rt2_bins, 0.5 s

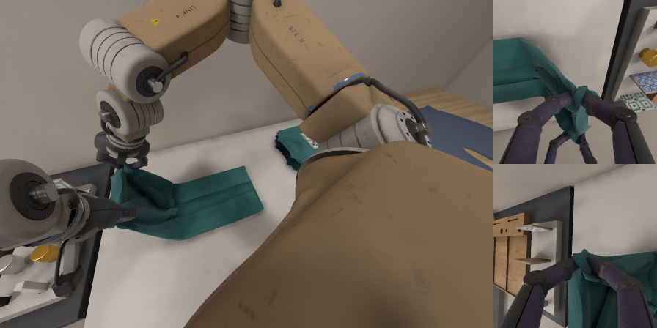R 496 -95 173, 59 24 -77, -46 -68 -57, 1, tips 0 1 145, 0 19 145. L 363 -15 171, 42 -11 -90, 55 82 16, 1, tips 0 10 146, 0 -7 145. Base. Head -54 49. Camera 74 -64 497, 38 -53 -76, -81 -58 0

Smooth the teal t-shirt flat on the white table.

0 130 130 124 125 130 128 255 128 128 128 128 128 128 130 131 124 127 128 128 255 128 128 128 128 128 128 128 128 128 128 128
